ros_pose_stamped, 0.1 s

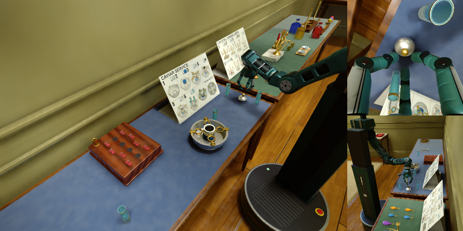R 14 -494 93, 1 1 -100, 95 31 1, 27, tips 0 -22 152, 19 11 153, -19 11 153. Base. Camera 943 159 788, -38 -65 -66, -84 54 -4
pose: {position: {x: 0.0135, y: -0.4943, z: 0.0935}, orientation: {x: 0.587, y: 0.809, z: 0.004, w: 0.001}}
gripper: {position: 0.0273}
thumb: {thumb_x: 0.0000, thumb_y: -0.0222, thumb_z: 0.1522}
index: {index_x: 0.0188, index_y: 0.0109, index_z: 0.1528}
middle: {middle_x: -0.0190, middle_y: 0.0110, middle_z: 0.1526}
base: {forward: 0.0000, left: 0.0000, turn_left: 0.000}

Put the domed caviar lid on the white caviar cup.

pose: {position: {x: 0.0136, y: -0.4960, z: 0.0932}, orientation: {x: 0.590, y: 0.807, z: -0.001, w: 0.000}}
gripper: {position: 0.0277}
thumb: {thumb_x: 0.0000, thumb_y: -0.0224, thumb_z: 0.1523}
index: {index_x: 0.0189, index_y: 0.0112, index_z: 0.1529}
middle: {middle_x: -0.0192, middle_y: 0.0110, middle_z: 0.1526}
